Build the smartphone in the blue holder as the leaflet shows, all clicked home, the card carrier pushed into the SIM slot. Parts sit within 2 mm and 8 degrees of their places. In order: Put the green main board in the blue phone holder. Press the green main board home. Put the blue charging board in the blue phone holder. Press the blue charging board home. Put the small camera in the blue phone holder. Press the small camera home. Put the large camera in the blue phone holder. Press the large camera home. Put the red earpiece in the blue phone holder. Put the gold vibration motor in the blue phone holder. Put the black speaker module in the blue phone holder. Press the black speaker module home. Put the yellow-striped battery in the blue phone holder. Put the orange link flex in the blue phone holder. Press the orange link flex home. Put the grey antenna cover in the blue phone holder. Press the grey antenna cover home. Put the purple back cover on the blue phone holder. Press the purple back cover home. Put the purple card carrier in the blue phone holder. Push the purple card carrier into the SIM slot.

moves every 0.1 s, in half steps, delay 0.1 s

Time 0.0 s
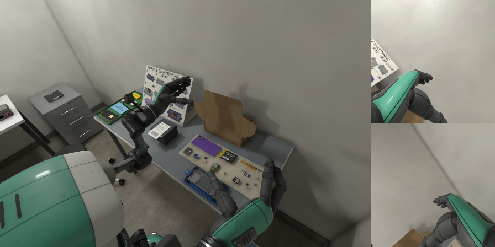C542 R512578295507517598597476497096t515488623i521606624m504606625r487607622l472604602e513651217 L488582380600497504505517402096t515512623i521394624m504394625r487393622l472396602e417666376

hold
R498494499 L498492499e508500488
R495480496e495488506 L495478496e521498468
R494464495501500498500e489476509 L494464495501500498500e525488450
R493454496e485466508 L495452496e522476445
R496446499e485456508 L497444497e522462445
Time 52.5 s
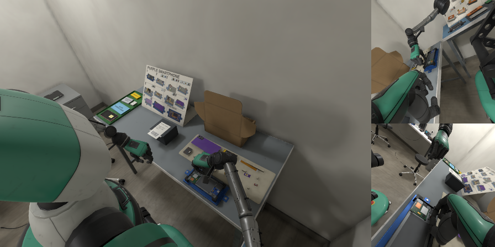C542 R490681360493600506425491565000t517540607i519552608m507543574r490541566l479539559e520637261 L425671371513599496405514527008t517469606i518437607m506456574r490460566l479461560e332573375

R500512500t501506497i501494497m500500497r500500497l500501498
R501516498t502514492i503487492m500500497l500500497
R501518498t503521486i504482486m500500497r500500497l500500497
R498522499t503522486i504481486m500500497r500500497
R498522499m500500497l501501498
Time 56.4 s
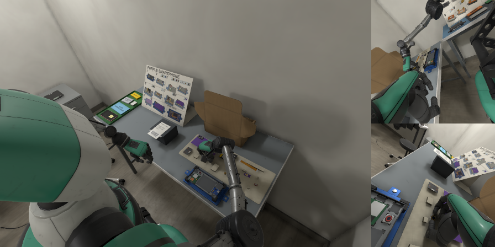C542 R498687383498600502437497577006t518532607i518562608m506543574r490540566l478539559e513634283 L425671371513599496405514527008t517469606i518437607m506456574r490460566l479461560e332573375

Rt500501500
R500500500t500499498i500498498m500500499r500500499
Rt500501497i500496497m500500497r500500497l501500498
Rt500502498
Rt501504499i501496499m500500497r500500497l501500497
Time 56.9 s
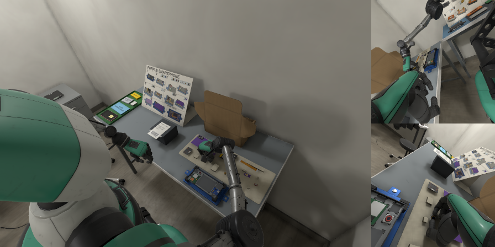C542 R498687383498600502437497578004t518532606i518559607m506543572r490540564l479539558e513634283 L425671371513599496405514527008t517469606i518437607m506456574r490460566l479461560e332573375

Rt500505498m500500497r500500497
Ri501494498m500500497r500500497l500500498
Rt500505498m500500497r500500497l500500498
R500492500m500500497r500500497l500501498
R500476500
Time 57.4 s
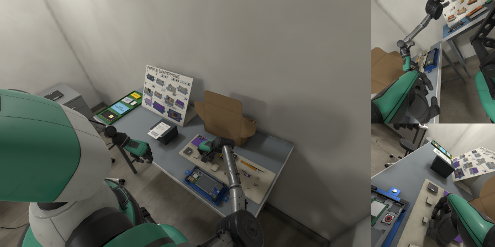C542 R498686383498600501437497577004t518533607i518559608m506543567r490540559l479540554e513634283 L425671371513599496405514527008t517469606i518437607m506456574r490460566l479461560e332573375

R498458499m500500497r500501498l500501498
R495442493
R485442474500496500500
R469456447500490500500t500506497m500501498r499501499l500501499
R458476429500486500500
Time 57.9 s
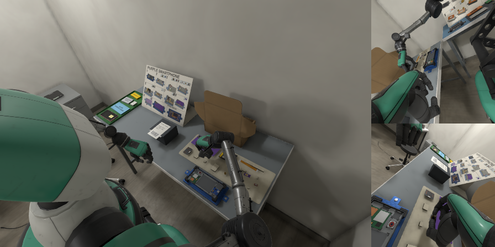C542 R495674380498600502435497576004t518533607i518559608m506543564r490541558l479541552e516632280 L425671371513599496405514527008t517469606i518437607m506456574r490460566l479461560e332573375

R453490422499484502500e521506442
R460506433499486502500m500501500r500501499l500500499
R473526455499490502500
R484534476499494502500
R494532489
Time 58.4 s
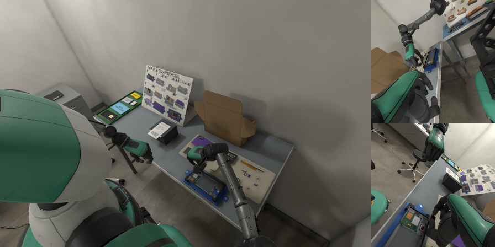C542 R486676364498600502427497568005t517533607i518559608m506545563r490542556l478542551e520634267 L425671371513599496405514527008t517469606i518437607m506456574r490460566l479461560e332573375

R500522497
hold
R500502500
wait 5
R500502500
R500506500
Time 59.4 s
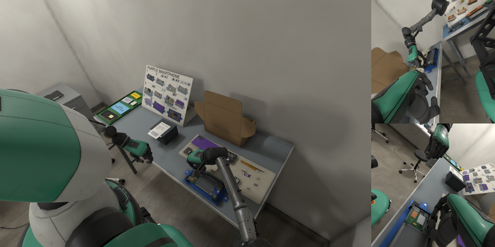C542 R485680363498600501427497568005t517533607i518559608m506545563r490542556l478542551e520636266 L425671371513599496405514527008t517469606i518437607m506456574r490460566l479461560e332573375

R501508498
R501506498
hold
R498500499
hold
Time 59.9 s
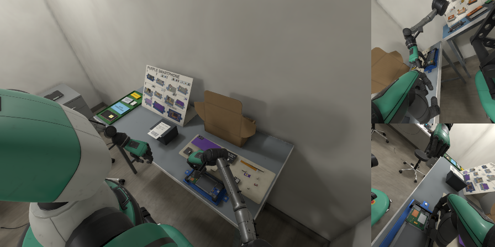C542 R486681363498600502427497568005t517533607i518559608m506545563r490542556l478542551e519636266 L425671371513599496405514527008t517469606i518437607m506456574r490460566l479461560e332573375

hold
R500500500
hold
Rt500504498i501495498r500501500
Rt500501499i500498499
Rt500499500i500501500r500499500
Rt500498500i500502500r500499500
Rt500497500i500503500
